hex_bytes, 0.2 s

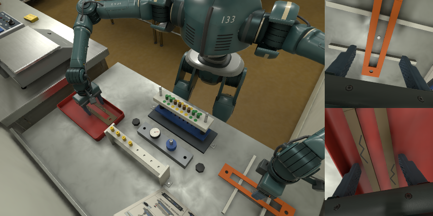R -365 710 532, 0 100 1, -63 1 -78, 68. L 272 628 151, -2 100 0, -63 -1 -77, 79. Base. Camera 730, -5 81 59, 100 6 0

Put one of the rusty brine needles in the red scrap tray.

800800800800800800586800800800800800800488800800800
